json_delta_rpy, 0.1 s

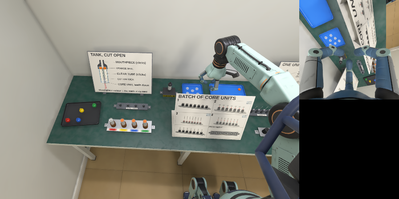R 519 178 303, -1 -1 -100, -61 79 0, 27, tips 0 -21 133, 18 11 133, -18 11 132. Base. Camera -28 466 996, 54 3 -84, 4 -100 -2

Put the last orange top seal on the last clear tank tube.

{"base": {"forward": 0.7, "left": -14.4, "turn_left": 0.1}}
